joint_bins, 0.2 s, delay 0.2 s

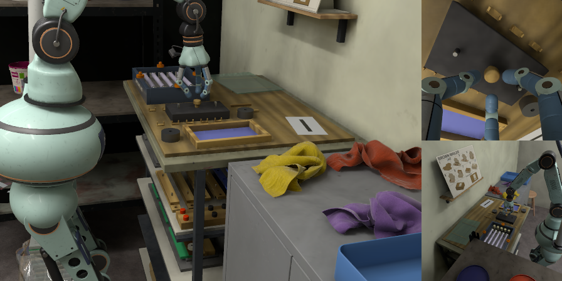R joints -2 14 127 0 29 -2, 396 13 89, 9 1 -100, 99 6 9, 33, tips 0 -24 147, 21 12 147, -22 13 147. Torso joints 315. Base. Camera -3 -1356 495, 29 88 -37, 95 -30 3

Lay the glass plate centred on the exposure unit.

127 128 122 137 135 131 123 128 109 129 144 138 128 112 137 128 128 128 128 128
